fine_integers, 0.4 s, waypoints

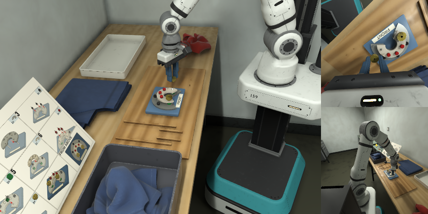R 308 -340 94, 0 1 -100, 98 -20 -1, 25. Base. Camera 1149 189 721, -64 -46 -62, -54 84 -6
30843,-33971,9398,-24288,-19816,10,2471,0,0,0

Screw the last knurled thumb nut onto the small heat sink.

33241,-32794,9542,-17100,-26256,4,29,3,-1,-6
